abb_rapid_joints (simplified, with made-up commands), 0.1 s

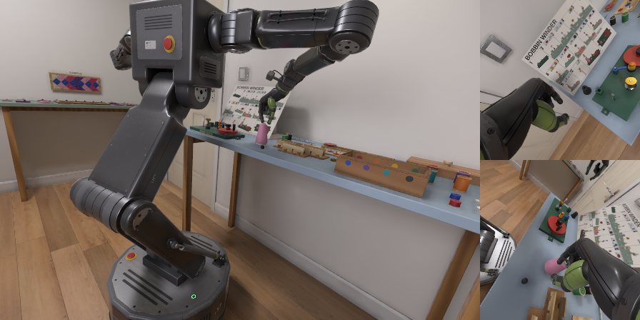R joints 90 96 -109 139 93 -43 -31, 275 -248 912, 2 0 -100, 40 91 1, 13, tips 15 27 124, 15 66 125, 6 43 74, -10 40 66, -22 39 59. L joints 54 69 -41 117 84 -71 2, 444 261 1015, 1 0 -100, -77 64 0, 13, tips 15 -27 124, 15 -67 125, 6 -44 74, -10 -41 66, -21 -40 60. Torso joints 425. Base. Camera -595 -603 1005, 85 45 -28, 49 -87 9
T_ROB_R: MoveAbsJ [89.7,95.9,-109.2,139.0,92.8,-42.8,-31.1], v10, fine, tool0;
T_ROB_R: g_MoveTo 13.0;
T_ROB_R: Set_thumb [15.2,26.6,124.3];
T_ROB_R: Set_index [15.1,65.9,125.4];
T_ROB_R: Set_middle [6.0,43.3,74.4];
T_ROB_R: Set_ring [-9.9,40.3,65.7];
T_ROB_R: Set_little [-21.7,39.4,59.4];
T_ROB_L: MoveAbsJ [53.8,69.2,-41.5,117.1,83.7,-70.7,1.9], v10, fine, tool0;
T_ROB_L: g_MoveTo 12.8;
T_ROB_L: Set_thumb [14.9,-27.5,123.8];
T_ROB_L: Set_index [15.2,-66.8,125.4];
T_ROB_L: Set_middle [6.1,-43.7,73.8];
T_ROB_L: Set_ring [-9.6,-40.6,66.3];
T_ROB_L: Set_little [-20.9,-39.5,59.8];
Set_torso [424.6];
Set_base [0.0,0.0,0.0];

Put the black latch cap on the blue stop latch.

T_ROB_R: MoveAbsJ [85.2,97.8,-112.6,136.3,99.7,-43.3,-52.0], v300, fine, tool0;
T_ROB_R: g_MoveTo 13.4;
T_ROB_R: Set_thumb [15.2,25.6,124.8];
T_ROB_R: Set_index [14.8,66.1,125.5];
T_ROB_R: Set_middle [6.0,43.3,74.5];
T_ROB_R: Set_ring [-10.0,40.2,65.8];
T_ROB_R: Set_little [-21.5,39.5,59.5];
T_ROB_L: MoveAbsJ [53.9,69.1,-41.5,117.0,83.7,-70.8,2.0], v10, fine, tool0;
T_ROB_L: g_MoveTo 12.5;
T_ROB_L: Set_index [15.3,-66.7,125.4];
T_ROB_L: Set_middle [6.0,-43.9,73.9];
T_ROB_L: Set_ring [-9.6,-40.7,65.9];
T_ROB_L: Set_little [-21.3,-39.3,59.2];
Set_base [-0.1,-0.1,0.0];
